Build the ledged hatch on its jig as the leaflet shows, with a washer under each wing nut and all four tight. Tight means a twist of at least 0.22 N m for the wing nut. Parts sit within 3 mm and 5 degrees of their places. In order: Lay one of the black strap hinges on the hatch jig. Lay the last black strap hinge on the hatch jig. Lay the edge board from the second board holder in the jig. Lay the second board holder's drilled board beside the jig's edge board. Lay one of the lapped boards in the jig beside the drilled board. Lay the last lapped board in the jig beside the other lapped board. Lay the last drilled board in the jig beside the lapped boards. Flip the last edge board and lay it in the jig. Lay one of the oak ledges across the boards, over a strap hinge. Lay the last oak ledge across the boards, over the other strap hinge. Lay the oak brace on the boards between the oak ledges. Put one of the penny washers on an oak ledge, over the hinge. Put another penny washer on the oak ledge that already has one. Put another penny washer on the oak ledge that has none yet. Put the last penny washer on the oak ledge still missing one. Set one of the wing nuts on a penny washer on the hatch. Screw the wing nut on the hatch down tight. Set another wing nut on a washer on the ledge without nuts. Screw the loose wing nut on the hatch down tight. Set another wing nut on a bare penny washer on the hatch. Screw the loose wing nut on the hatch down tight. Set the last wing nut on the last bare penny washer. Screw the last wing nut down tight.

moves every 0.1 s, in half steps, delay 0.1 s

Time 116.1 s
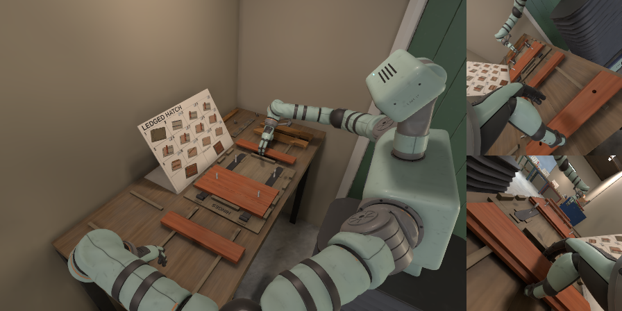C537 R542673488494599490448488415058t513504604i517574605m503575605e623629489 L452652325494599490451488414071t513502604i517419606m503419605e507608280

Rt499500500i500495500m500495500
Rt500505500i500497500m500499499
Rt500514499i500493500m500497499
Rt501523498i500489499m500495499
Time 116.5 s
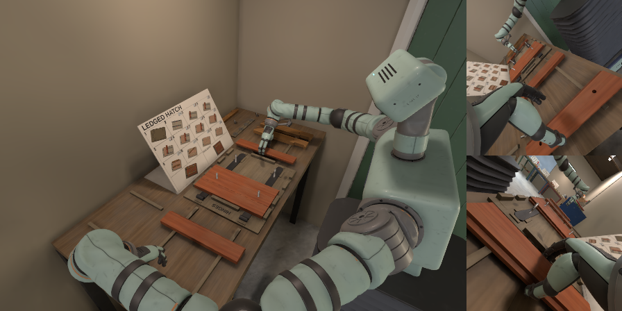C537 R542673488494599490448488415055t513504604i517572605m503572605e623629489 L452652325494599490451488414071t513502604i517419606m503419605e507608280

Rt501523497i500488499m500494499
Rt501523497i500485499m500492499
hold
hold
R501472496t502522497
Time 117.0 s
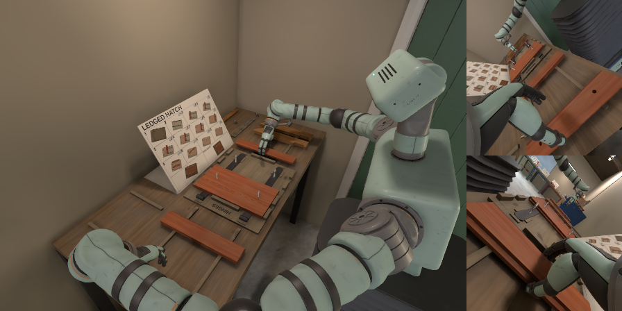C537 R542673488494599490448488415053t513507604i518572605m503572605e623629489 L452652325494599490451488414071t513502604i517419606m503419605e507608280

R496446487
R485442462496500501500
R472448436492500503500
R464458421490500503500
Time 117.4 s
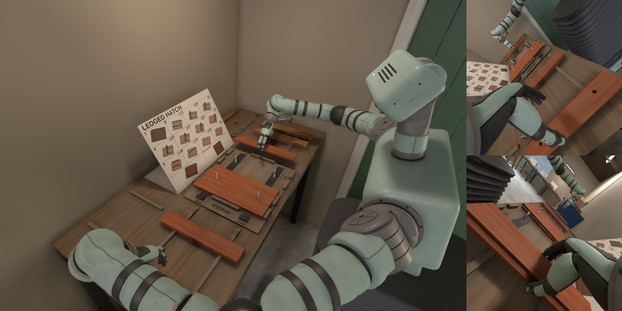C537 R540664484493599489448487416053t513507604i518571605m503572605e623626490 L453652325494599490451488414071t513502604i517419606m503419605e507608280

R461464414490500503500
R459468412487500504500
R459468414487500504500
R461470414489500505500
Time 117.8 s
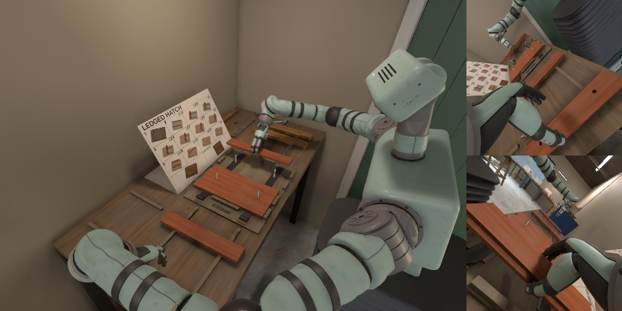C537 R530656463491597480448478417053t513507604i518571605m503572605e617627489 L452652325494599490451488414071t513502604i517419606m503419605e507608280

R463478416489500505500
R471514433490500503500
R482550455494500503500
R493558479
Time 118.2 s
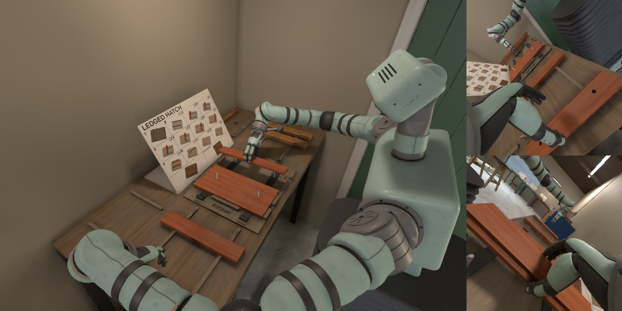C537 R522656446489596473449471419053t513507604i518571605m503572605e609630485 L452652325494599490451488414071t513502604i517419606m503419605e507608280

R501546496
R504524501
hold
hold
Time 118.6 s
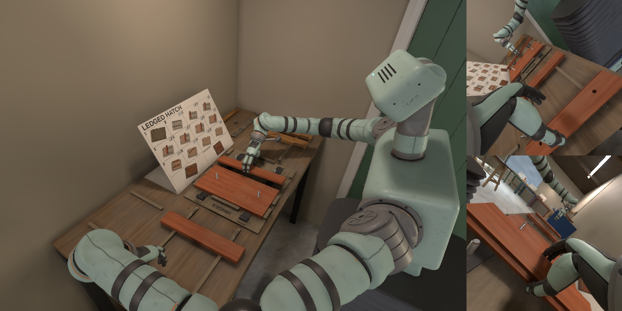C537 R522665445489595472449470419053t513507604i518571605m503572605e608637482 L452652325494599490451488414071t513502604i517419606m503419605e507608280

hold
hold
hold
R504496503
hold
